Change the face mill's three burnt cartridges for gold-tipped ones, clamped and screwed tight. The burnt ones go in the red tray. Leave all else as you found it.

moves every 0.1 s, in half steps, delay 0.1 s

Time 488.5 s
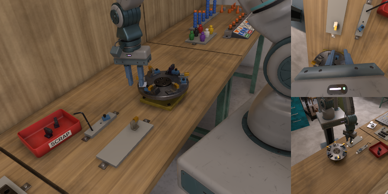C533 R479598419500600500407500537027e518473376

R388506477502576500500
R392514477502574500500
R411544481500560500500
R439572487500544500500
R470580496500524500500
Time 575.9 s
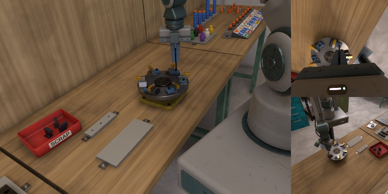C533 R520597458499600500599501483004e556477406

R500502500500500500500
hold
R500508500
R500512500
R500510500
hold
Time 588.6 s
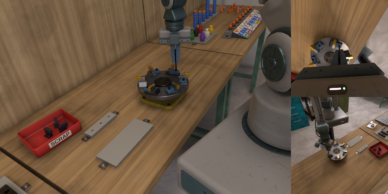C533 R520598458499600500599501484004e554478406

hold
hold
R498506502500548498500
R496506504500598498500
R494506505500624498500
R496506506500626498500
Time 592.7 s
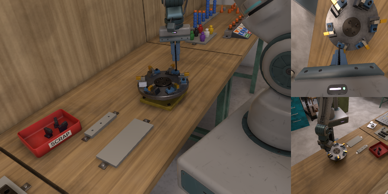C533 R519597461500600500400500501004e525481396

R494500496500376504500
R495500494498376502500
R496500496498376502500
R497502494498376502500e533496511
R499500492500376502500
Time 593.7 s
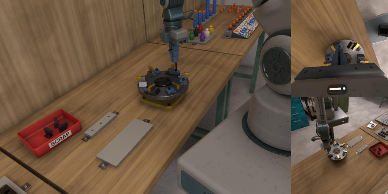C533 R518597459500600500559500419004e546477403

R506500497500386502500e535500513
R504500498500426502500
R502500500500470502500
R500500500
R500500500500500500500
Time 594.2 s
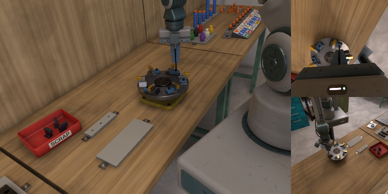C533 R520598458500600500599500483004e553477405

hold
R498500498
hold
R500506498
R500512500
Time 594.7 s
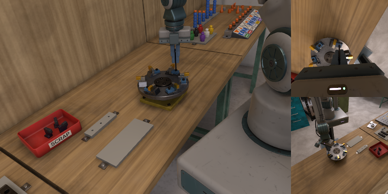C533 R519598458500600500599500483004e553477405

R500510500
hold
hold
R498506500498546500500
R494506501498594498500
R494506503500620498500
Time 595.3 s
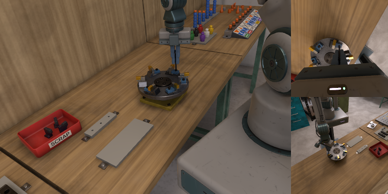C533 R519599458499600500596501473004e552478406

R494506505500622498500
R496506506500622498500
R497506508500622498500
R499506508500622498500
R499506508500622498500
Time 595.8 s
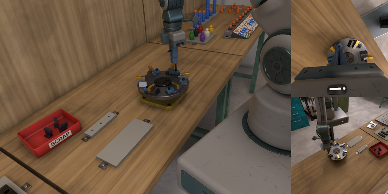C533 R518599459500600500524500403004e541478402

R501506506502622498500
R503506506502622498500
R503506506502622498500e453512486
R506506504500624498500
R506506504500624496500
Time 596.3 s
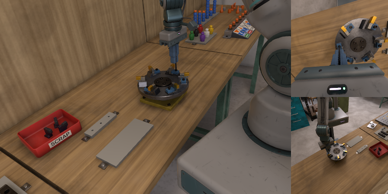C533 R518599460499600500426499433004e531480399

R508504503502622498500
R508504501502622498500
R508504499502622498500
R506504499500622496500
R506504497502622496500
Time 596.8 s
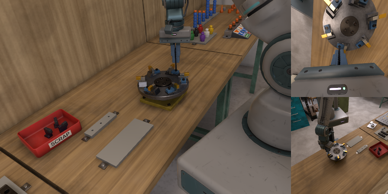C533 R519599461499600500406499533004e522482396

R504504494502622496500
R504504494502618498500
R502504496500592498500
R500504498500562498500
R500502498500546498500e477514490
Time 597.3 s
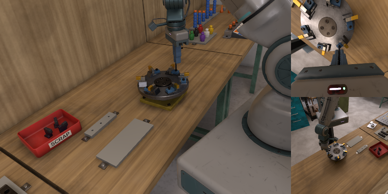C533 R520599459499600500476500597004e512486392

R500502498502542500500
R500502498502542500500
R500502498500542498500
R500502498500542498500
R500502498500540500500
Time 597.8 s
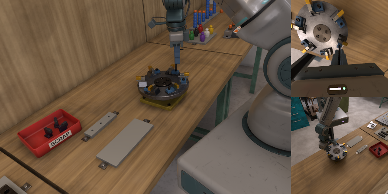C533 R520599459500600500513500599004e508489389

R500502500500532500500
R500502500500522500500
R500502500500518498500
R500502500500516500500
R500502500500514500500
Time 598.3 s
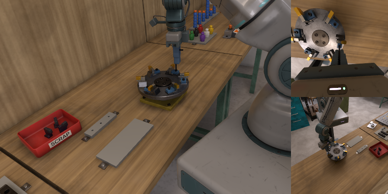C533 R520599458500600500537500593004e505490388

R498502500500514500500
R498502500500516498500
R498502500500516500500
R500502500500516500500
R500502500500516500500
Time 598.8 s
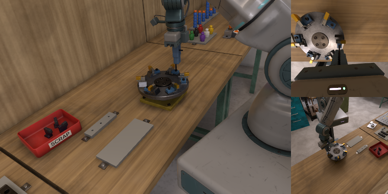C533 R520599458500600500547500588004e504491388

R500502500500516500500
R500502500500516500500
R500502500500516500500
R498502500500516500500
R500500500500498500500
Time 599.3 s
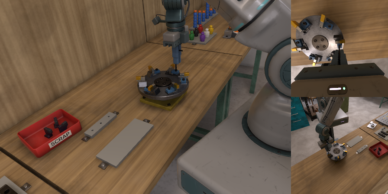C533 R520599458499600500558500582004e503492387

hold
hold
hold
hold
R500494500500496500500
R500484500500490500500
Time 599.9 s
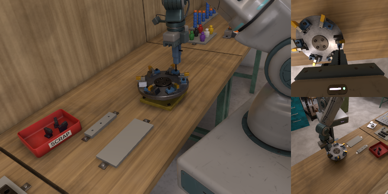C533 R520599458500600500557500582004e503492387

R498466498500478500500
R497456492500464500500
R495464486498436502500
R494482479498412502500
R494496477498400502500
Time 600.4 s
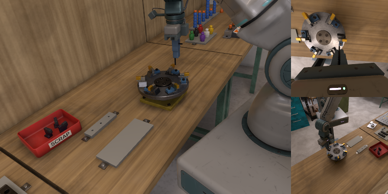C533 R519592456500600500532500595004e508485384

R492500477498398502500
R492500475498396502500
R494500475500396500500e531476495
R492500477500398502500e529478494
R492500477498398502500
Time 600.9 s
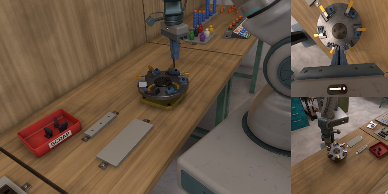C533 R518591450500600500445500583004e517477383

R492500477498398502500
R494500475498398502500
R492498475500396502500
R492498477500396500500
R494500477498398500500
